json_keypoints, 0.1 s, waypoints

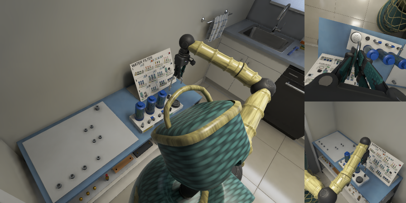R 676 -435 296, -2 -1 -100, -22 98 0, 8. Camera -1 203 986, 56 -39 -73, -46 -88 11
{"arm": {"points": [678.6, -434.1, 416.2, 678.9, -448.6, 296.2, 672.9, -421.3, 296.2]}}

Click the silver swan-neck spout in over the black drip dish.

{"arm": {"points": [677.9, -438.6, 383.4, 676.9, -450.1, 263.5, 672.5, -430.2, 263.4]}}
